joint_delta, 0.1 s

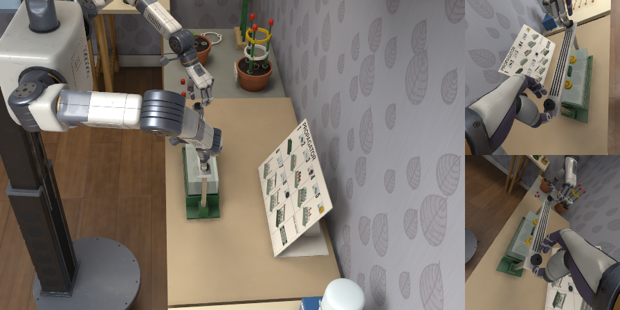R joints 104 14 -146 95 0 15 88, 488 -17 1056, 0 0 -100, 2 100 0, 39, tips 15 20 125, 24 74 126, 7 74 126, -10 40 66, -21 39 60. L joints 49 78 -78 115 72 -32 -2, 446 295 1056, -1 0 -100, -75 66 0, 39, tips 15 -20 124, 24 -74 125, 6 -74 125, -10 -40 66, -22 -39 59. Torso joints 930. Camera 522 -1214 2295, 3 71 -71, 100 2 7

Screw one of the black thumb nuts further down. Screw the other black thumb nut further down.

R497498503488490527486501t500500500i500500500m500500500r500500500l500500500 L491502505512442499580501t500501500i500500500m500500500r500500500l501500500
